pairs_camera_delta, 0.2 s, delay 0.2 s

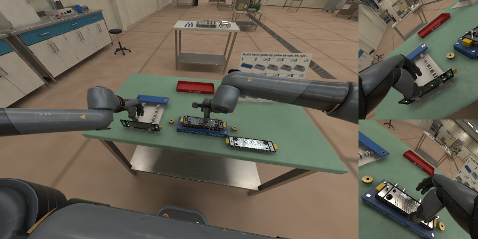R 128 -19 595, -7 63 77, 13 -76 64, 68, tips 17 4 124, 27 89 125, 6 89 125, -16 89 121. L -204 -12 594, 7 66 75, -17 75 -64, 30, tips 17 -23 124, 26 -70 125, 6 -70 125, -15 -71 121. Base. Camera 542, 0 -66 -75

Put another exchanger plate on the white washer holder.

R: position x=+0 y=+26 z=+30 rotation rx=+0.0 ry=-0.1 rz=+0.0 grip=-4 thumb thumb_x=+0 thumb_y=+3 thumb_z=+0 index index_x=+0 index_y=-1 index_z=+0 middle middle_x=+0 middle_y=-1 middle_z=+0 ring ring_x=+0 ring_y=-2 ring_z=+0 | L: position x=+0 y=+0 z=+0 thumb thumb_x=+0 thumb_y=+0 thumb_z=+0 index index_x=+0 index_y=+0 index_z=+0 middle middle_x=+0 middle_y=+0 middle_z=+0 ring ring_x=+0 ring_y=+0 ring_z=+0 | base forward=+0 left=+0 turn_left=+0.0
